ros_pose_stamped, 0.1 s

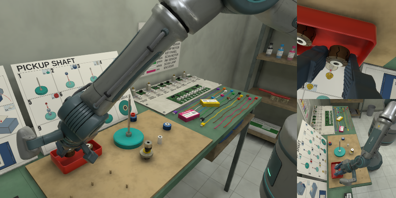R 716 335 853, 62 -19 -77, 30 96 0, 30. Base. Camera 283 630 1248, 43 -80 -41, -87 -50 6
pose: {position: {x: 0.7158, y: 0.3352, z: 0.8528}, orientation: {x: 0.141, y: 0.929, z: -0.049, w: 0.339}}
gripper: {position: 0.0301}
base: {forward: 0.0000, left: 0.0000, turn_left: 0.000}

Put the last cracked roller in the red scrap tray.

pose: {position: {x: 0.7159, y: 0.3355, z: 0.8385}, orientation: {x: 0.141, y: 0.929, z: -0.048, w: 0.339}}
gripper: {position: 0.0241}
base: {forward: 0.0002, left: 0.0001, turn_left: 0.000}
